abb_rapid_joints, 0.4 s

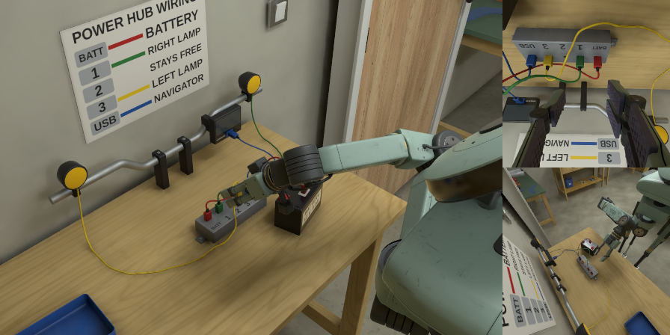R joints 74 104 -57 138 -99 83 -111, 666 2 1024, 72 1 -70, -2 100 -1, 52. Torso joints 589. Camera 19 647 1823, 54 -57 -62, -72 -69 0
MoveAbsJ [73.8,104.2,-57.2,137.9,-98.6,83.5,-111.4], vmax, fine, tool0;
g_MoveTo 52.1;
Set_torso [589.2];

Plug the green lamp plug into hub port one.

MoveAbsJ [71.2,108.0,-52.1,131.4,-89.1,87.0,-114.4], vmax, fine, tool0;
g_MoveTo 59.7;
